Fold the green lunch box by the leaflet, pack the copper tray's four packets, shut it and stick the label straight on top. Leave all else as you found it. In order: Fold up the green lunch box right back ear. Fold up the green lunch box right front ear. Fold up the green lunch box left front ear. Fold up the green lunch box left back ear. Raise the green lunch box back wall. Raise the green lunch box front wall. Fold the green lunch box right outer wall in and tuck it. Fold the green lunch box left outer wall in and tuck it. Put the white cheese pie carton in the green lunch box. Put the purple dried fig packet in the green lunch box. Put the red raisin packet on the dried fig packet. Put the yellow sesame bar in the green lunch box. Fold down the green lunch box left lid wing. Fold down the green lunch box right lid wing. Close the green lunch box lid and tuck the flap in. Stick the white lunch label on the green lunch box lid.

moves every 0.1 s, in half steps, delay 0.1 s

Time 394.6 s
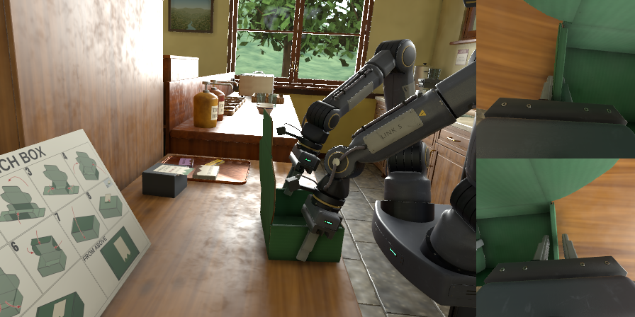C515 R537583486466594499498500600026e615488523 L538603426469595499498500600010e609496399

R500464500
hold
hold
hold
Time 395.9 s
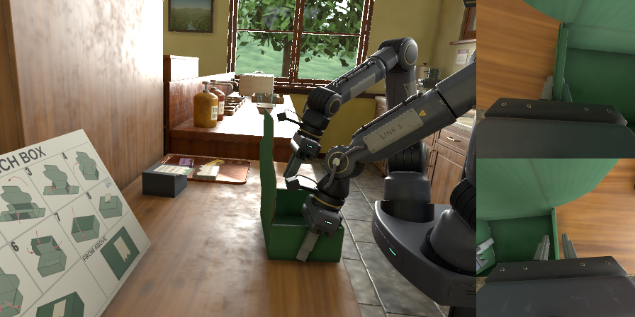C515 R537577486466594499498500600026e616488524 L538603426469595499498500600010e609496399

R488508581505474492540 L499506502
R484510602507468490540 L499504502
R487508601505466492540 L499500502
R487508601505466492540 L499468502
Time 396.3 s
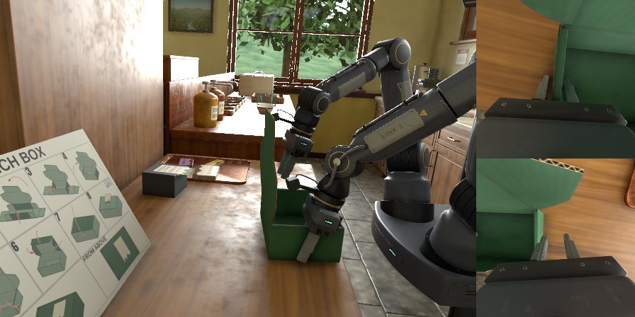C515 R534579502471596497480497598047e614488536 L538602426468595500498499600026e610496399

R486510603505466492540 L499432502
R487510601505468492533 L500408500
R487510601507468490500 L503406499
R486510603507466490500 L502408487499498497500
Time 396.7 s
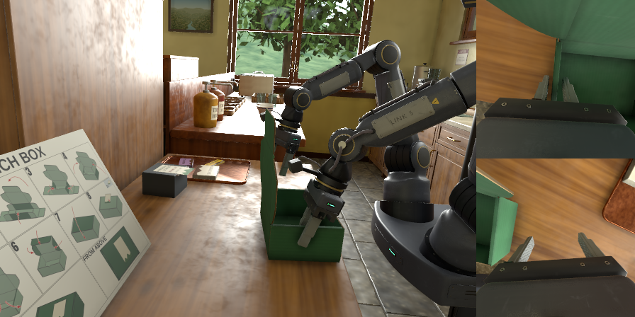C515 R531581523479598494457496590102e611491546 L538588426466594499498500600026e621492400

R486510603507466490500 L502416468501498491500
R487510601505468492500 L501436436502496482500
R486510603507466493500 L502454408502494475500
R484510604508466491500 L502464394501494472500
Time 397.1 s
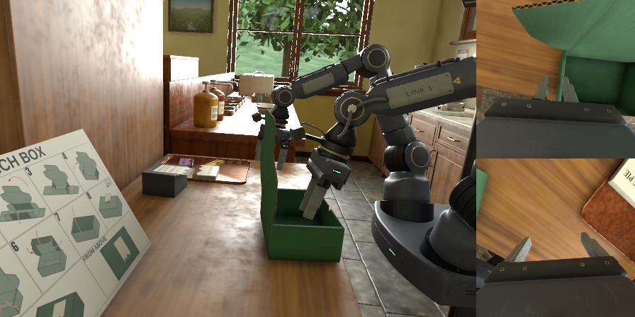C515 R527583545487599494436496577102e606494553 L538572417475597499495499600026e625491400

R486512603508466491500 L502468391500494471500
R486510606505466492500 L503468390501494469500
R487510604505466492500 L503470397501492472500
R485510600507468493500 L503482437501496484500
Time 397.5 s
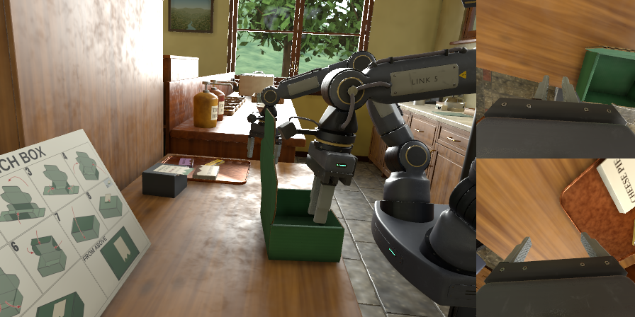C515 R523585570496600497417498556102e599500559 L538564392498600500490499599026e617495396

R487510597507470493500
R494506561504482493500 L503498499498500499500
R499500523
R500498500502498501500
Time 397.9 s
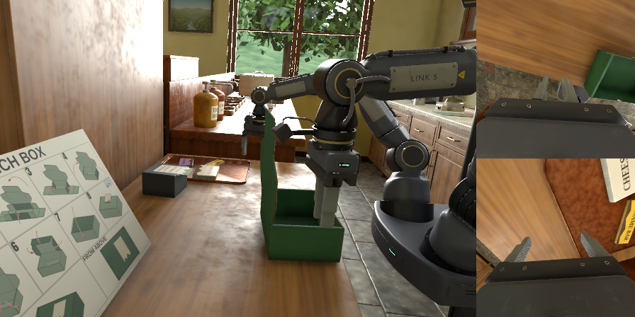C515 R521587583501600500410501543102e594506563 L538563389501600500490500599026e616495396

R501498498
hold
hold
hold
hold
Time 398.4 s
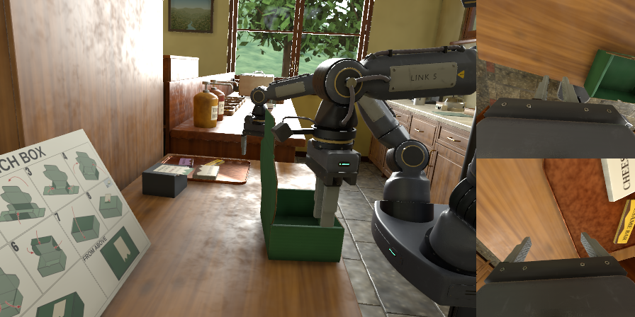C515 R521587583500600500410500543102e594506563 L538563389501600500489500599026e616495396

R502498497
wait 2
R502498501
hold
B501496505
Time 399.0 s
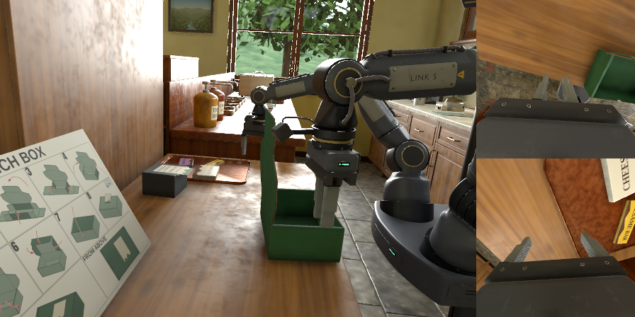C515 R521586583500600500410500543102e594506563 L538563389501600500489500599026e616495396

B504484519
B507471536
B509464543
B508468538
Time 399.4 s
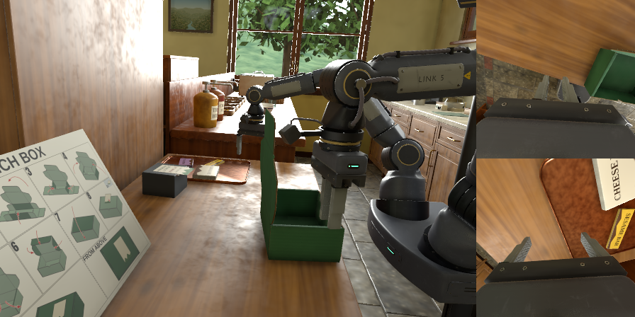C515 R513586581500600500407500536102e585506567 L543563389501600500482500598026e621495403

B504481523
hold
B500500501
B501499502
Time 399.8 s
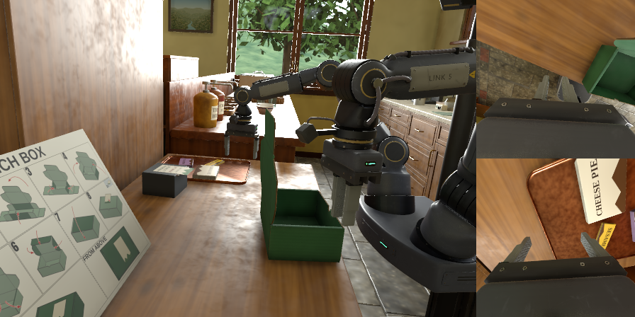C515 R506586580500600500405500531102e581505569 L548563389501600500477500597026e623495406

B501497503
B501496504
B501495505
B501494507
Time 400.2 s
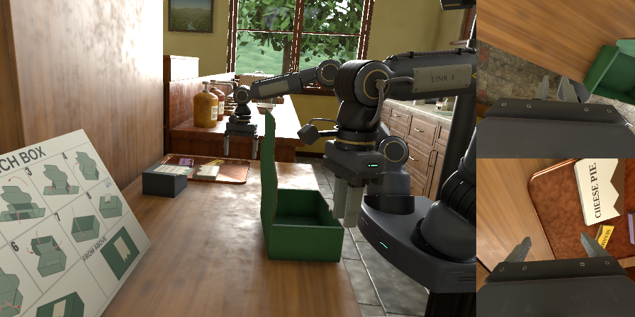C515 R504586579500600500405500530102e579506570 L548563390501600500476500597026e624495407

B501494508
B501493509
B502492509
B502491510
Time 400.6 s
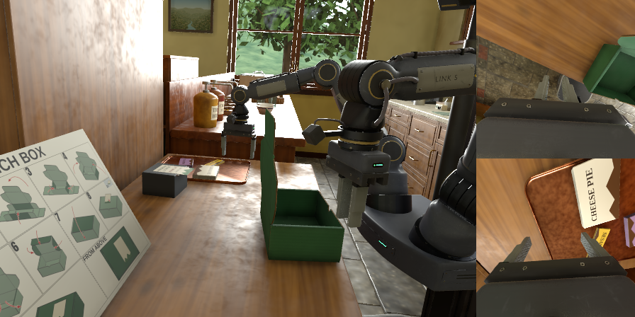C515 R502586579500600500404500528102e576506571 L550563390501600500474500596026e625495409

B502491510
B502491512
B502490512
B502490512
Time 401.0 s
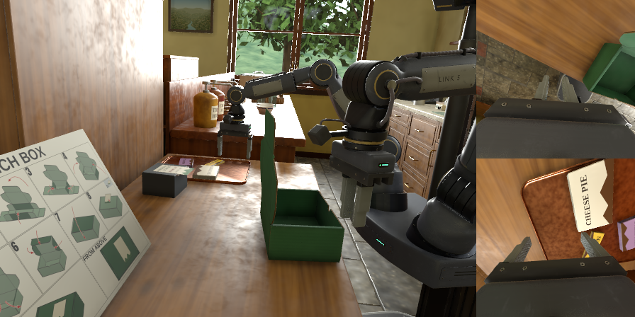C515 R498586577500600500403500525102e573506572 L552563390501600500470500596026e627495412

B503489512
B503489513
B502489513
B502489513
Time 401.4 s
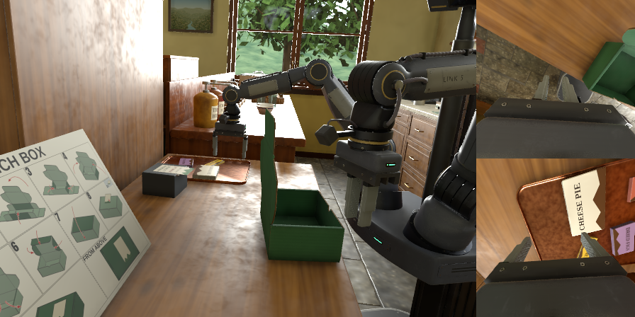C515 R493587576500600500402500521102e568506574 L554563391501600500467500594026e628495416

B502489513
B503490513
B503490513
B502490512
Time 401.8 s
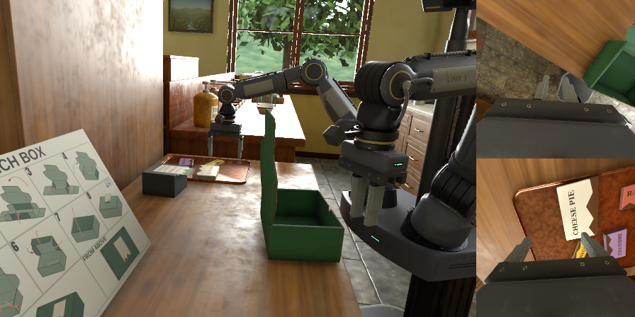C515 R489586574500600500401500517102e564506575 L557563392501600500463500593026e630495419

B502490512
B502490511
B502492510
B502492510
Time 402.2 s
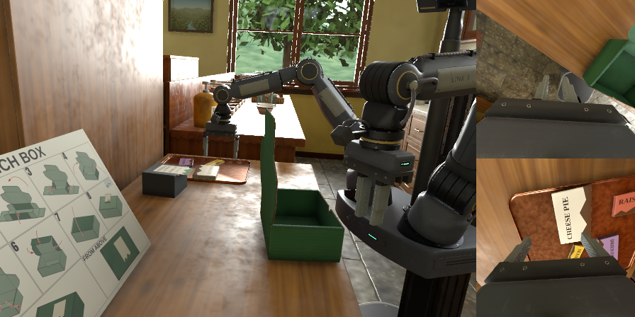C515 R485586573500600500401500514102e560506576 L559563393501600500460500592026e631495423

B502492509
B501493508
B501494507
B501495506
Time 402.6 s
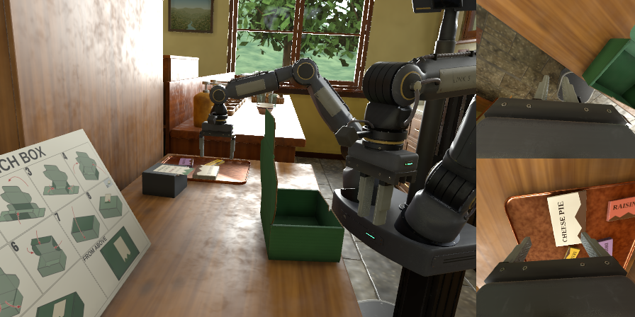C515 R482587572500600500401500511102e557506576 L561563393501600500458500591026e632495425

B501496505
B501497504
B501498503
B500498502
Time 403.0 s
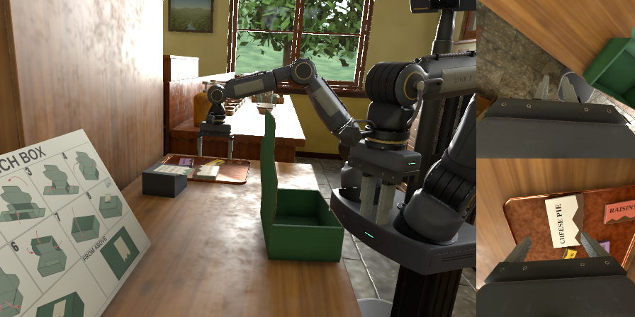C515 R481586571500600500400500510102e556506576 L562563393501600500457500590026e632495426

hold
hold
hold
hold
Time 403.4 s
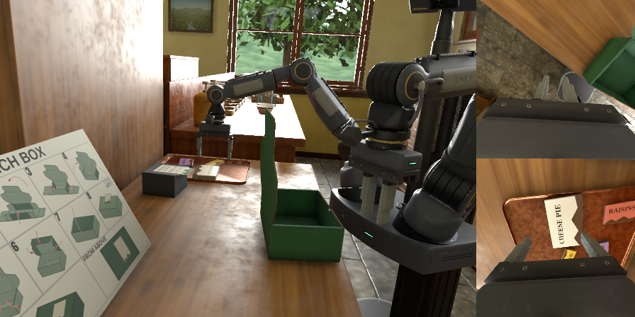C515 R481586571500600500400500510102e556506577 L562563394501600500457500590026e632495426

hold
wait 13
R498502499
R482524495500496500500
R467550493500492500500
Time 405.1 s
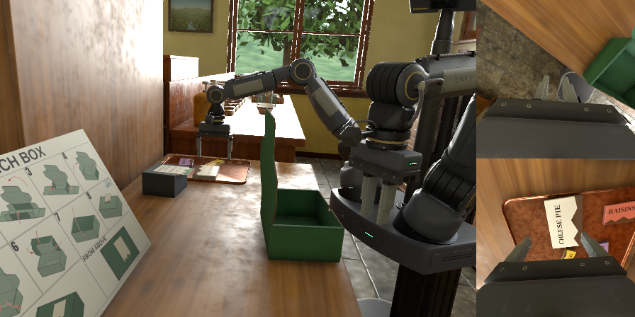C515 R479588570500600500400500509102e554507576 L562563394501600500457500590026e632495426

R468562494500492500500
R481558497
R494546498499498502500
R501536498
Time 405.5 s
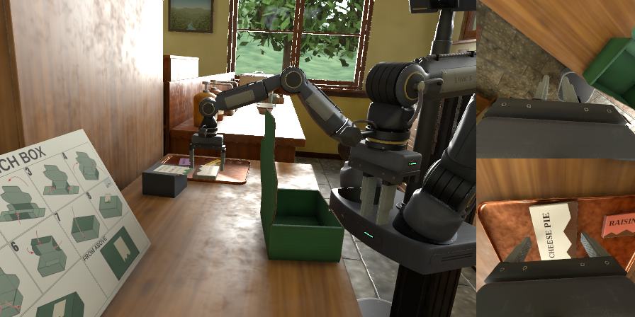C515 R474601569500600500400500505102e547514575 L562563394501600500457500590026e633495426

R502520501
hold
R502498501
R502498501500500500496
R502498501
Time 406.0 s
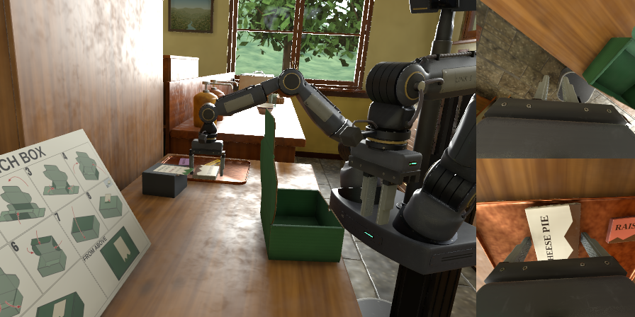C515 R474603569500600500400500505102e547515575 L562563394501600500457500590026e633495426

hold
hold
R503498499500500500496
hold
R502498501500500500496
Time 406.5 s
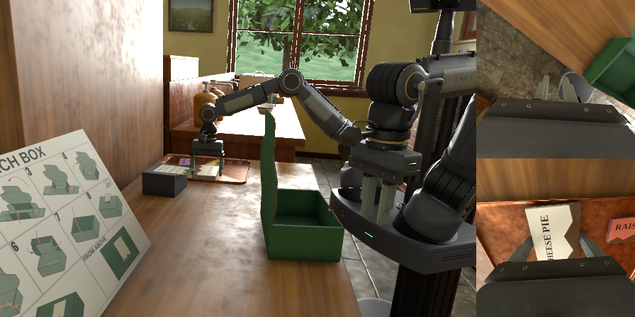C515 R474603569500600500400500505094e547515575 L562563394501600500457500590026e633495426

hold
R502498501500500500496
hold
R503498499500500500496
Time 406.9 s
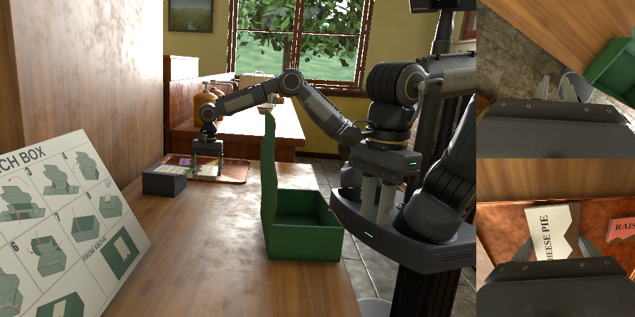C515 R474603569500600500400500505086e547515575 L562563394501600500457500590026e633495426

hold
R502496501500500500496
R502478501
R500458500
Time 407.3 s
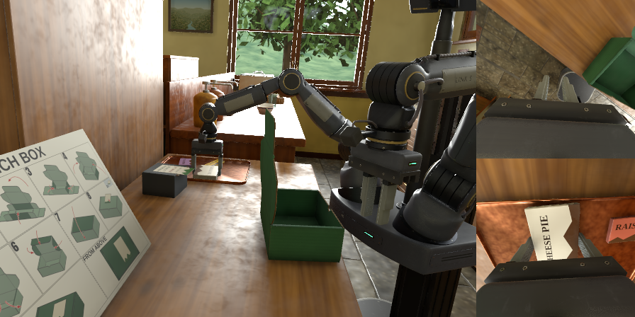C515 R474602569501600500400501505085e547514575 L562563394501600500457500590026e633495426

R500444500
R502448501
R502466501
R503486499
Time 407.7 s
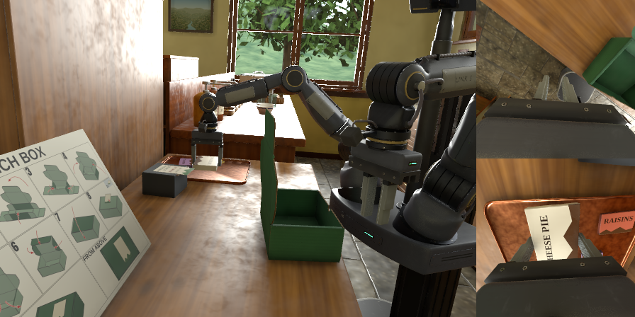C515 R474592569500600500400500505085e549512575 L562563394501600500457500590026e633495426

hold
hold
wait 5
R506454502499502502500
R516416498499506502500
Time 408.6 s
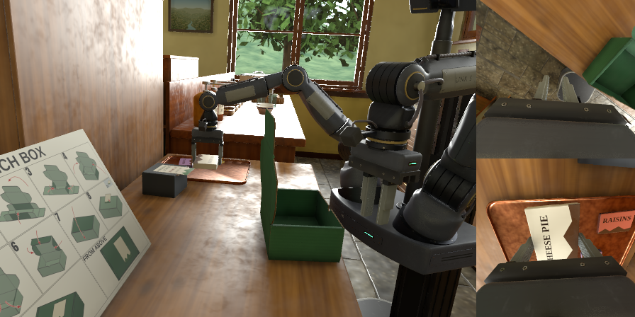C515 R474589569500600500400500505085e550511575 L562563394501600500457500590026e633495426

R549418487500514500500
R582450477501524498500
R601474473500532500500
R608488473500534500500
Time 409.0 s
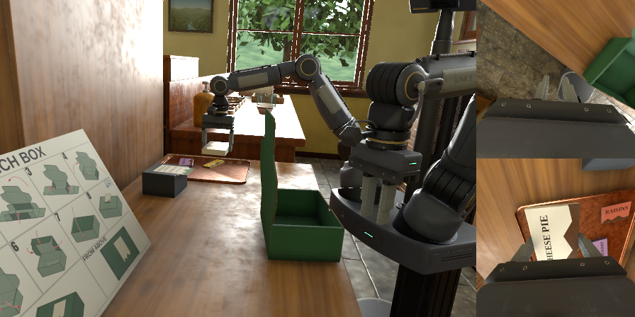C515 R492577564499600500403499524085e565499577 L562563394501600500457500590026e633495426

R611494472501534498500
R612496471499536497500
R611494469498536499500
R610494471500534500500
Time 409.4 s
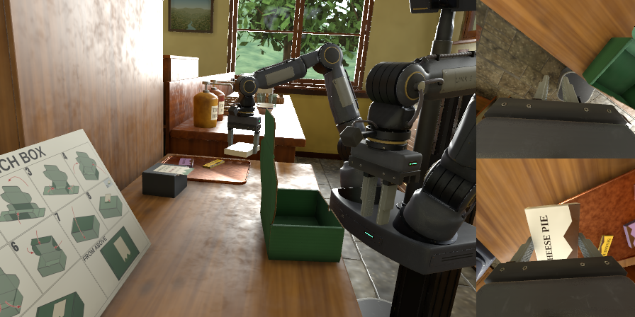C515 R512577559499600500411499546085e583490581 L562563394501600500457500590026e632495426

R609494468501534498500
R606496462499538497500
R594496447499540497500
R585496429500544500500
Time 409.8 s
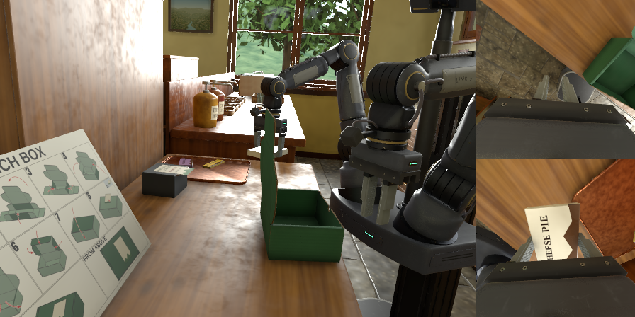C515 R534576550500600500427500568085e597488588 L562563394501600500457500590026e632496426

R562496412500546500500
R541496400498546499500
R524498389499544497500
R516498384498544499500
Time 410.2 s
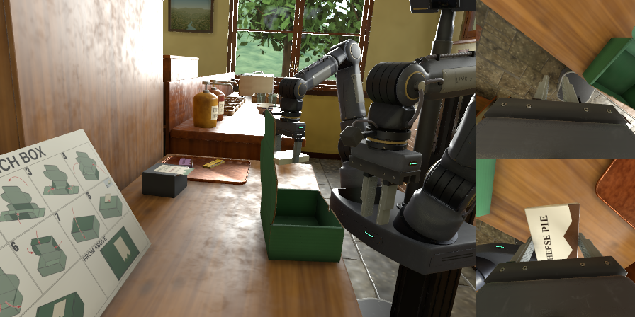C515 R544576530500600501453499588085e593488583 L562563394501600500457500590026e632496426

R510498385500540500500
R507498387499536502500
R502498387497532501500
R498498386497528501500
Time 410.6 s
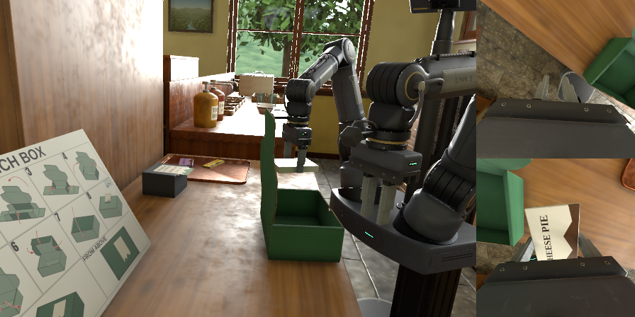C515 R545576506500600501479499598085e584488567 L562563394501600500457500590026e632495426

R492498387500522500500e472514403
R487500389500516500500
R485500388497514501500
R483504394497512501500
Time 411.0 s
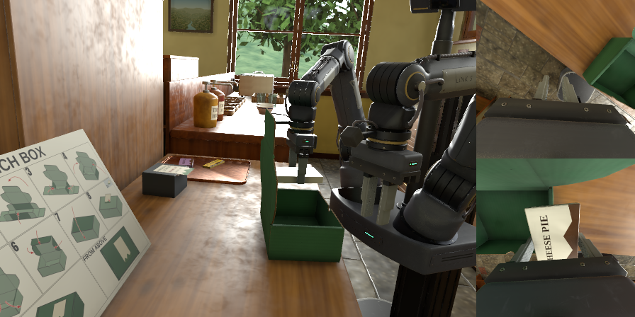C515 R542576482500600501492499600085e578492546 L562564393501600500457500590026e632495426

R487522410499510502500
R488544430499508502500
R492562464
R496574488
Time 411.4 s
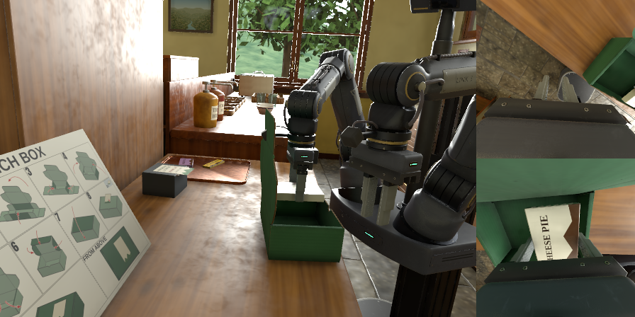C515 R540584466500600501498499600085e574499532 L562564393501600500457500590026e632495426

R498582503
R498576503
R499560504
R501536503500500500515
